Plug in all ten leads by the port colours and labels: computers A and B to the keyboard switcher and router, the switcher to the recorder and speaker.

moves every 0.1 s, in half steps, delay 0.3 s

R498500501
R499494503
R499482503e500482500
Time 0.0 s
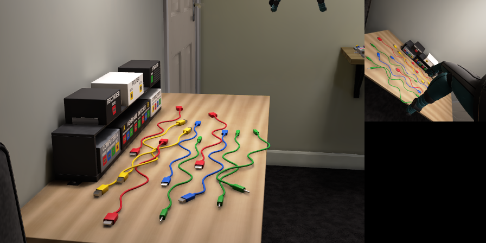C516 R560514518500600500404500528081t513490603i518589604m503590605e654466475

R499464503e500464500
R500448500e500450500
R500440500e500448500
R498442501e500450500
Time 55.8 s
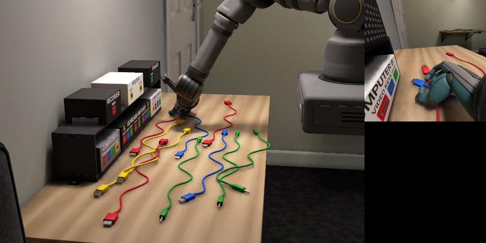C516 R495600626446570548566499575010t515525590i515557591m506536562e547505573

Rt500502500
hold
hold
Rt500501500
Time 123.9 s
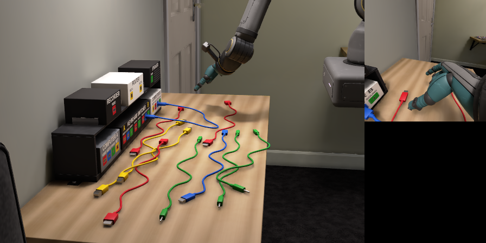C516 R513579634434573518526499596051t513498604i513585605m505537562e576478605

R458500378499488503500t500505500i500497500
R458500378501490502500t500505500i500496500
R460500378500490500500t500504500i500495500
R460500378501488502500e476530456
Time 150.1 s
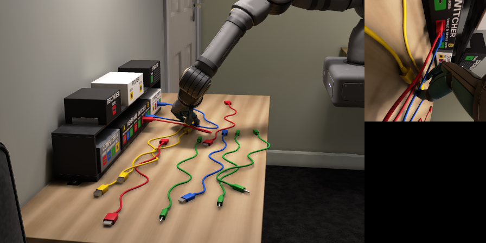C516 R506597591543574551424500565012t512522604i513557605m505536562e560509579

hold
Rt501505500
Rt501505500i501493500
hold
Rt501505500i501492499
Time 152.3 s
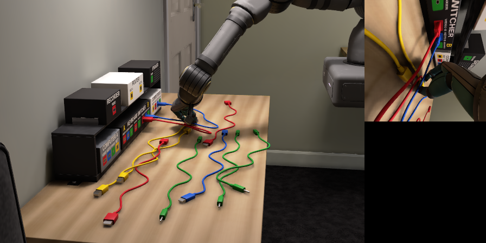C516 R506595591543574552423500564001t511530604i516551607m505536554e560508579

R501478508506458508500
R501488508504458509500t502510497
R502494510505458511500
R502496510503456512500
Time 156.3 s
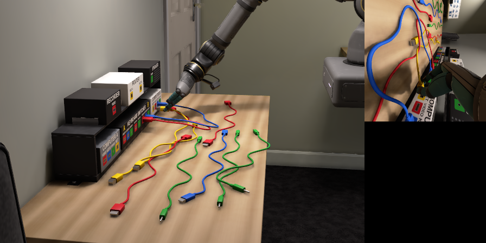C516 R489590608434574511482499402003t512528605i513550607m505538552e571495611

R495498502501504502500
R493498503499506503500
R493500503
R493500503
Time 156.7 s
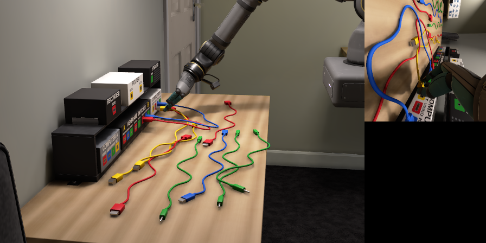C516 R488590608434574511482499402003t511528605i513550607m505538552e571495611

R492500501500502500500
R494498501
R495498502
R495498502
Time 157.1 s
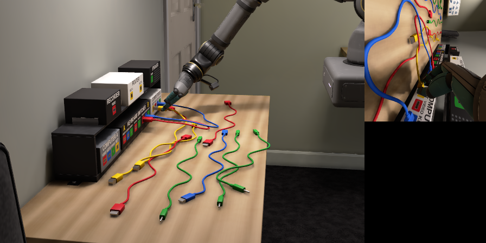C516 R487590608434574513479498402003t510528605i513550607m505538552e571496612

hold
R496498502t502512496i503486495
Rt502514495i503484494
Rt502516494i503483493
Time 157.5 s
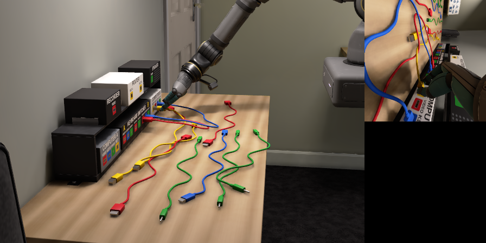C516 R486590608434574513478498402003t511528605i513550607m505538552e571496611

Rt501518494i502481492
R498500501t502519493i502480491
Rt502517494i500482492
Rt503511497i498488496
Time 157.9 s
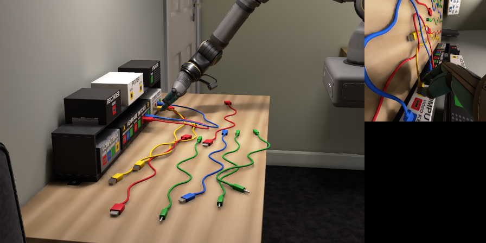C516 R486590608434574513478498402003t511528605i515549606m505538552e571496611

Rt505511497
Rt505515496i503486495
Rt503516495i502483494
Rt502513496i501487495
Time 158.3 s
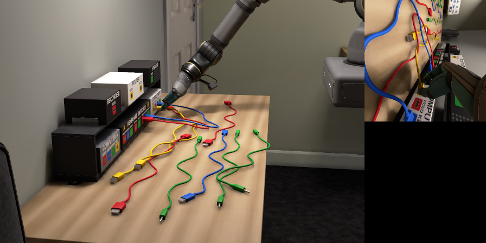C516 R486590608434574513478498402004t510528605i513549606m505538552e570496611

R498498501t503517494i502483493
R495498502t504522492i504478491
R493498503t503520493i502480492
R491500504i502480491
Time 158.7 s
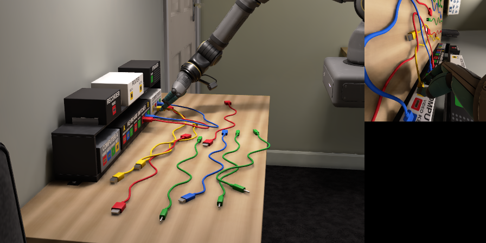C516 R486590608434574513478498402003t511528605i514549606m505538552e570496611

R489500505t503523491i504476489
R489500505t503526488i503473486
R487500506501500502500t503529486i504470484
R488500508t504532484i506468482
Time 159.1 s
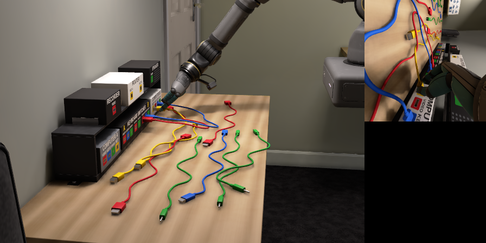C516 R485590608434574513478498402003t513528605i515550607m505538552e570497611

R486500508t504535482i507465479
R486500508
R486500508
R484500507t504534481
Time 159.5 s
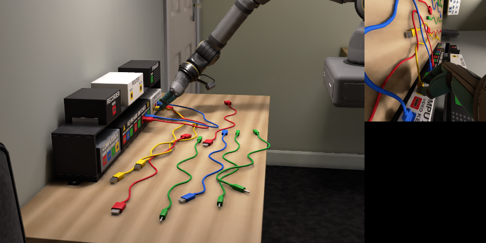C516 R484590609433574513479498402002t513529605i514549606m505538552e570498611

hold
hold
R486500508
hold
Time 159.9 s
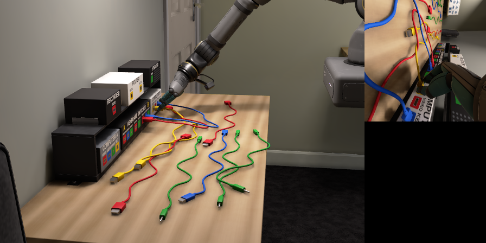C516 R484590609434574512479498402002t513529605i514549606m505538552e569498611

hold
R485500507
R485502505
R484502503
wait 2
R485500507
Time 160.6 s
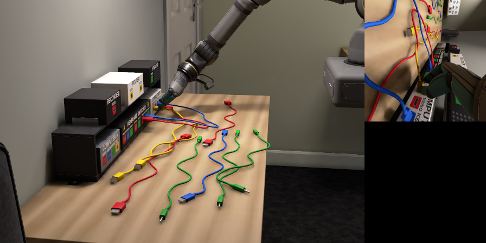C516 R483590609434574513479498402002t513529604i514549606m505538552e569499610

hold
hold
R485502507
hold
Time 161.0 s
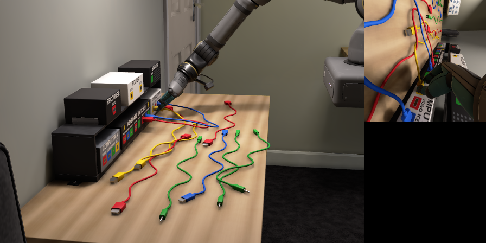C516 R483590608434574513479498402002t514529604i514549606m505538552e569499610

R485502505
R484500503
R484498503
R485494505
R485496507
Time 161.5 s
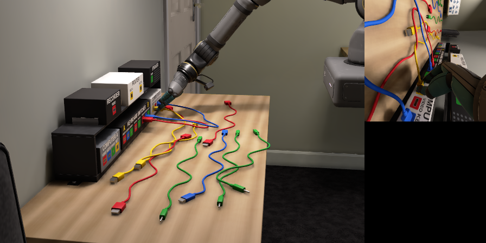C516 R483590608434574513479498402002t514529604i514549606m505538552e569499610

R484498509
R487500510
R489502509
R490502507
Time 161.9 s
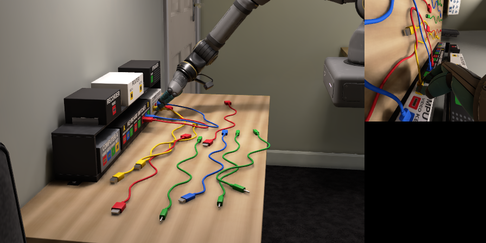C516 R483590608434574513479498402002t515529604i514549606m505538552e569499610

R489500505
hold
hold
hold
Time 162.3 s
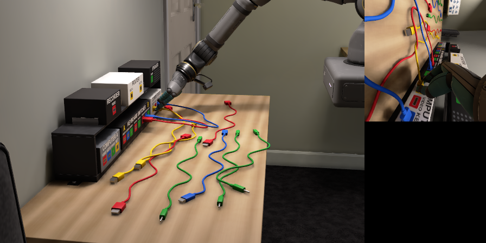C516 R482590609433574513479498402002t514529604i514550606m505538552e569499610

R493500503t501518493i503480492
R497500503t499500500i500499500
Rt500499500i500501500
R497500503t500499500i500501500
Rt500498499i500501499
Ri500502499
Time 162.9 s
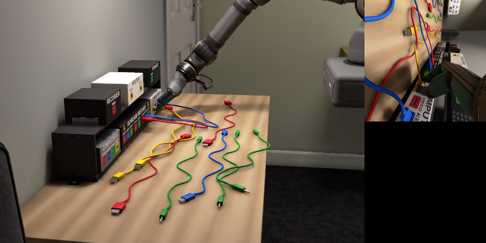C516 R482590609433573513479498402004t514528605i513551607m505538552e569499610

Rt499495500i499505499m500499504
Rt499497501i499504499
Ri499501499m500499507
Rt499500500
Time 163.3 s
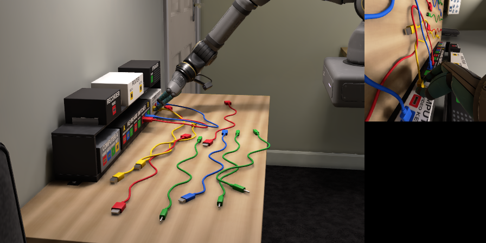C516 R482590609433573513479498402007t515526604i514554606m505538553e569499610

Ri500498500m500501503
Rm500500502
R501500497m500500502
Rm500500502
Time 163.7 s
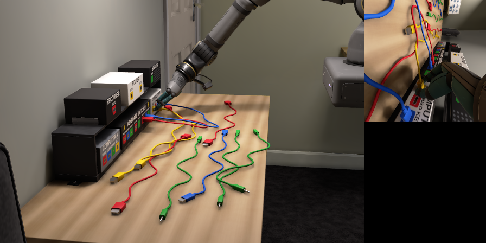C516 R482590609433573513479498402010t514523605i513556605m505536559e569499610

Rm500500502
hold
hold
R504494500
R511486500t500497500i500503500
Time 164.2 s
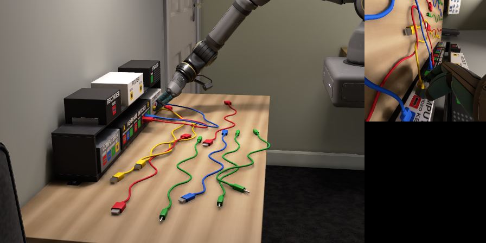C516 R482590609433573513479498402009t513524604i513555605m505536562e569499610

R521470497t500495500i500505500
R530456498500502500500
R537444505500512500500
R542444514500522500500
R532460527499534498500
